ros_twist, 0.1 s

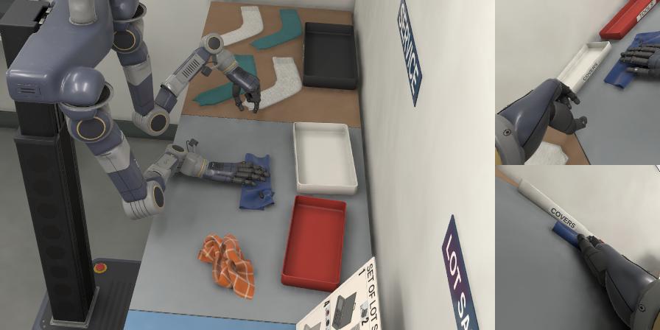R 435 115 752, 54 1 -84, 84 -4 54, 30, tips 55 104 74, 27 143 96, 4 154 101, -17 146 96, -40 124 84. L 436 332 906, 13 -5 -99, -93 35 -14, 17, tips 15 -24 124, 15 -70 126, 6 -44 74, -10 -41 66, -21 -39 60. Base. Camera 508 -1518 2175, -3 78 -63, 100 7 4

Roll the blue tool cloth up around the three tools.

right_twist: {linear: {x: 0.090, y: -0.006, z: -0.003}, angular: {x: 0.00, y: 0.00, z: 0.00}}
right_gripper: {position: 0.030}
right_thumb: {thumb_x: 0.000, thumb_y: 0.000, thumb_z: 0.000}
right_index: {index_x: 0.000, index_y: 0.000, index_z: 0.000}
right_middle: {middle_x: 0.000, middle_y: 0.000, middle_z: 0.000}
right_ring: {ring_x: 0.000, ring_y: 0.000, ring_z: 0.000}
right_little: {little_x: 0.000, little_y: 0.000, little_z: 0.000}
left_twist: {linear: {x: -0.003, y: 0.000, z: 0.002}, angular: {x: 0.00, y: 0.00, z: 0.00}}
left_gripper: {position: 0.018}
left_thumb: {thumb_x: 0.000, thumb_y: 0.000, thumb_z: 0.000}
left_index: {index_x: 0.000, index_y: 0.000, index_z: 0.000}
left_middle: {middle_x: 0.000, middle_y: 0.000, middle_z: 0.000}
left_ring: {ring_x: 0.000, ring_y: 0.000, ring_z: 0.000}
left_little: {little_x: 0.000, little_y: 0.000, little_z: 0.000}
cmd_vel: {linear: {x: 0.000, y: 0.000}, angular: {z: 0.00}}
